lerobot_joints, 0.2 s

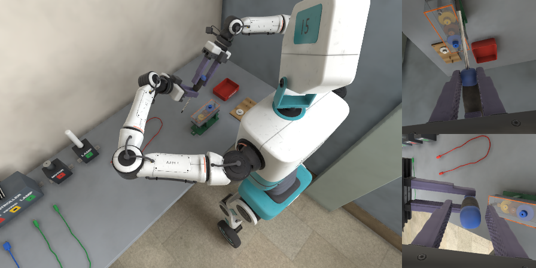R joints 105 30 -89 95 -57 60 62, 458 52 285, 0 66 -75, 0 -75 -66, 58. L joints 103 54 -94 102 -49 62 -49, 458 91 245, 0 -71 -71, 100 0 0, 26. Torso joints 385. Base. Camera -112 483 1006, 42 -32 -85, -62 -78 -2
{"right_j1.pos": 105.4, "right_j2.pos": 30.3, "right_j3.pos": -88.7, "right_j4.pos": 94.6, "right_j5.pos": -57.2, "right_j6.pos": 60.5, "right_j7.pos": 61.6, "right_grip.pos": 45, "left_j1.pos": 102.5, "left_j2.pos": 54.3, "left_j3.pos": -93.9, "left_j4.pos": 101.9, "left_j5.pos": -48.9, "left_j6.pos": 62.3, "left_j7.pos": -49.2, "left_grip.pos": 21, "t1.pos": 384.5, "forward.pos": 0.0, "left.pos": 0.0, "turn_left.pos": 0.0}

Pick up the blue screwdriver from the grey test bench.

{"right_j1.pos": 104.0, "right_j2.pos": 28.3, "right_j3.pos": -89.8, "right_j4.pos": 94.5, "right_j5.pos": -59.0, "right_j6.pos": 58.0, "right_j7.pos": 62.5, "right_grip.pos": 45, "left_j1.pos": 102.6, "left_j2.pos": 54.4, "left_j3.pos": -93.8, "left_j4.pos": 102.0, "left_j5.pos": -48.9, "left_j6.pos": 62.3, "left_j7.pos": -49.2, "left_grip.pos": 0, "t1.pos": 384.6, "forward.pos": -0.1, "left.pos": 0.0, "turn_left.pos": 0.0}
